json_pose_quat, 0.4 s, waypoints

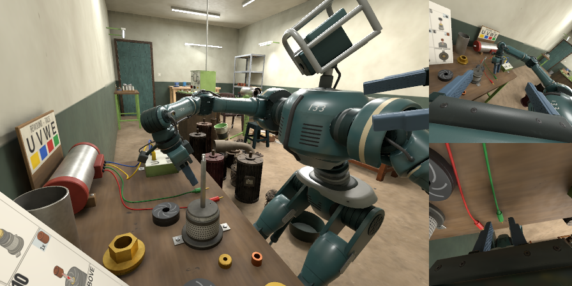R 469 -49 55, -46 0 -89, 4 -100 -1, 34. L 291 304 322, 55 -79 -27, -72 -62 33, 110. Base. Camera 630 485 348, -38 -87 -31, -92 39 3
{"right": {"position": [0.469, -0.049, 0.055], "rotation": [0.002, -0.972, -0.019, 0.234], "gripper": 0.034}, "left": {"position": [0.291, 0.304, 0.322], "rotation": [0.368, 0.760, -0.239, 0.479], "gripper": 0.110}, "base": [0.000, 0.000, 0.000]}

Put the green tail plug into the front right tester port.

{"right": {"position": [0.455, -0.048, 0.029], "rotation": [0.000, -0.966, -0.009, 0.258]}}
